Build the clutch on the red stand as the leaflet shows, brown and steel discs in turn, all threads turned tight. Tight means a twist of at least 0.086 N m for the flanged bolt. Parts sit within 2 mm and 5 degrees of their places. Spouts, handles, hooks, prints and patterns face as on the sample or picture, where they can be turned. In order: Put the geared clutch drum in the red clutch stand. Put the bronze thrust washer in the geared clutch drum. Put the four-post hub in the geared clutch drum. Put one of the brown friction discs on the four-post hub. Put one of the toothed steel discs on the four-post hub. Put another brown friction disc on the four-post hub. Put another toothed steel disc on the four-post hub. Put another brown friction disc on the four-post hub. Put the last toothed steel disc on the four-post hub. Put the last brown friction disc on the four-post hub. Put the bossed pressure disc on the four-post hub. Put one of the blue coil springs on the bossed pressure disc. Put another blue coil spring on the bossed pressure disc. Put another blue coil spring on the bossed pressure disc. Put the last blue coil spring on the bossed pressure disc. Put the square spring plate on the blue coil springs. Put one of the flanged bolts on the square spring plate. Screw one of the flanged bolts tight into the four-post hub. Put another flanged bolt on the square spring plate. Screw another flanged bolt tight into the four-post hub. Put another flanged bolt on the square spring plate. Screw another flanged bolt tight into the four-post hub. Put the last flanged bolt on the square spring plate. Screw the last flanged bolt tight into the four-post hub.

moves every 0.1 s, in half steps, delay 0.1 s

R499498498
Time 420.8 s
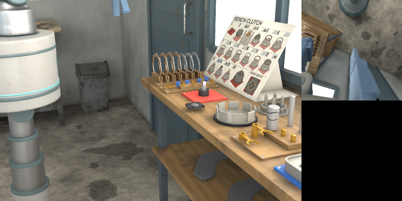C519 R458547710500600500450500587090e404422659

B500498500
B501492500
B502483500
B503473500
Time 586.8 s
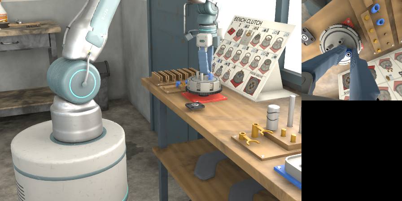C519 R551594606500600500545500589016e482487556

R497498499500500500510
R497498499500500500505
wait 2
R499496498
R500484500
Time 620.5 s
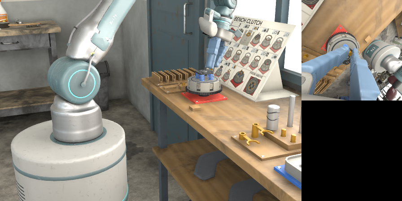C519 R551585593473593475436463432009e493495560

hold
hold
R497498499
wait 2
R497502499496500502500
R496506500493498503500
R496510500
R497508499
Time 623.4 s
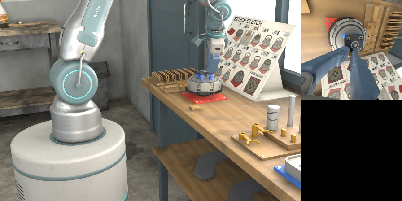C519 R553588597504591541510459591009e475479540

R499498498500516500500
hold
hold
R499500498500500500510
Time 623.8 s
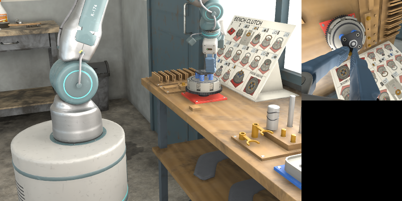C519 R554588597509591540522459589009e474479539

R499500498500500500504
hold
hold
R496498497
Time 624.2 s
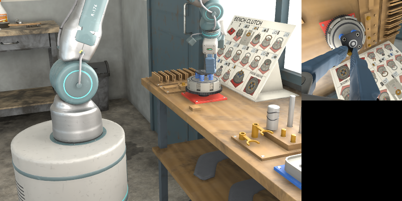C519 R554588597509591540522459589013e474479539

R497496499
R497492499
R499482498
R496474497496500500500
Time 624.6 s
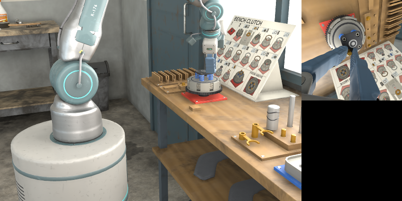C519 R554588597508591540522459589013e473479539

R495478494478500504500
R495488489457500507500
R496496487445500511500
R497498484447500510500
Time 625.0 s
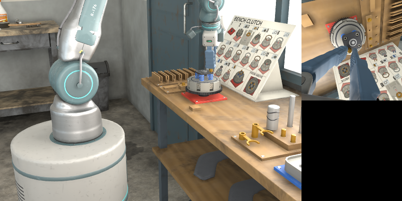C519 R553584595505598521523478595013e475480544

R497504488465500506500
R497510493485508501500
R494510496497548499500
R495506498502590499500
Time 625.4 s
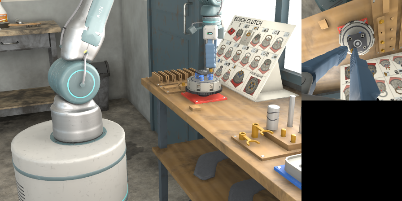C519 R553585594501600500528499596013e477482548

R494506501501614502500
R495506503501620502500
R495506503498620501500
R495506504500620500500
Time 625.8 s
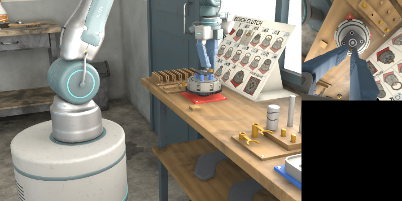C519 R552586594501600499588500547013e478482549

R497506504500620500500
R498506505500620500500
R500506504501620502500
R500506504501612502500
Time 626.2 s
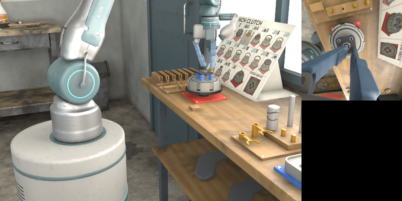C519 R552586595500600498594500465013e479483550

R501506502500574500500
hold
hold
hold
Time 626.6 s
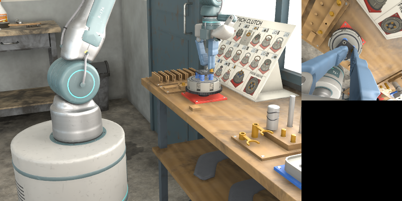C519 R552586596499600498570500429013e479483550

R496496497501454502500
R496488495501406502500
R495488494502382499500
R495492494502382499500
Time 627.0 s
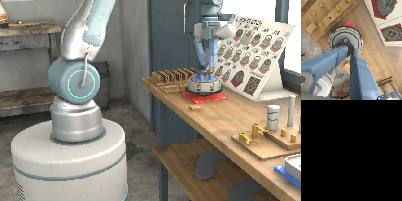C519 R552585595499600498593500464013e478483549

R497496495502382499500
R500498496500382500500
R502498495500382500500
R502496495500382500500
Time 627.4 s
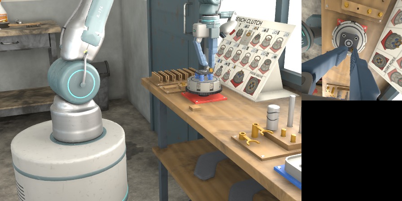C519 R552584594501600499589500546013e477482548

R503496496502382499500
R503498496502382499500
R503498496500382500500
R504498498500382500500
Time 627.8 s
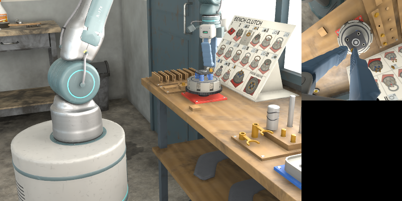C519 R552584594501600501525499597013e477482548

R503498501500382500500
R503500501500382500500
R504498503500380500500
R502498504500380500500
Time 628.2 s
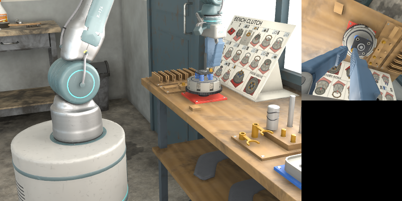C519 R553584594500600502444499583013e478482548

R499498503500382500500
R499498503500382500500
R499498503500382500500
R497498504500382500500
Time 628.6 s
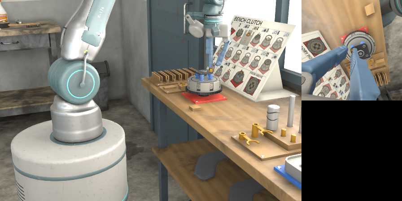C519 R554584595499600502401499513013e479483549

R495498503500382500500
R495498503501382502500
R496504502500382500500
R496510502502398499500
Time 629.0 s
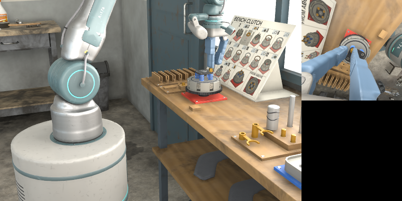C519 R553585596497600501424499435013e480484549

R497510499500476500500
R498508496500562500500
R500508496500610500500
R500508496500620500500
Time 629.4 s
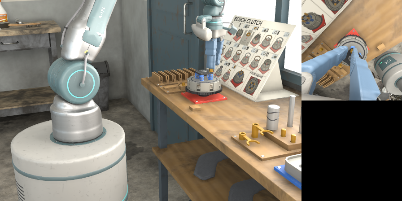C519 R553586596498600501425499434013e480484549

R500508496500620500500
R499508494500620500500
R497508495500622500500
R497508495500622500500
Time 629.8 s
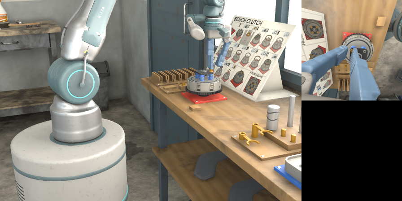C519 R554586595499600502401499511013e480483549

R496508495500622500500
R496508495500620500500
R494506496500620500500
R492506497500622500500
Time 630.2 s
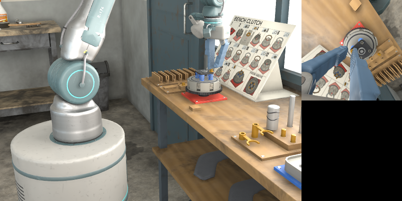C519 R554586594500600502443499582013e479483548

R492506497500622500500
R492506497500620500500
R492506497500620500500
R491506500500622500500
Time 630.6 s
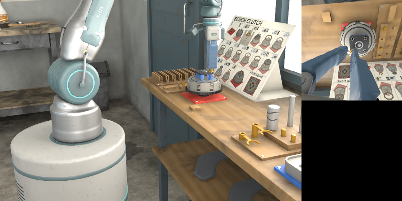C519 R553586594501600501523499597013e478482548

R491506500500622500500
R494506501499620503500
R494506501499620503500
R496508502498622501500
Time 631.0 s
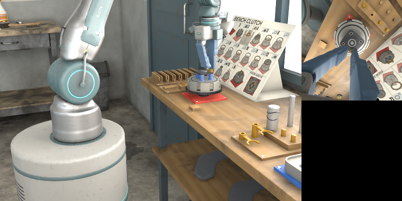C519 R552586594501600500588500548013e478483549

R496508502498622501500
R496508502498620501500
R498506501498620501500
R498506501500614500500
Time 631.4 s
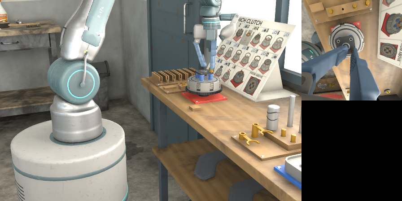C519 R552586595500600499594500466013e479483550

R498506501500576500500
hold
hold
hold
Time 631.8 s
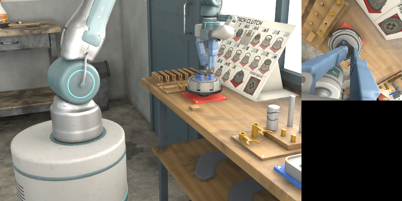C519 R552586596499600499571500429013e479483550

R496496495501454502500
R493488495501408502500
R495488494500384500500
R496492495500382500500
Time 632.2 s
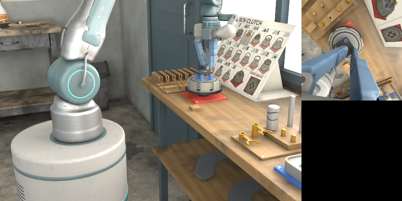C519 R552585595499600499593501464013e478483549

R497496495500382500500
R499498494500382500500
R501498493502382499500
R502498495502382499500
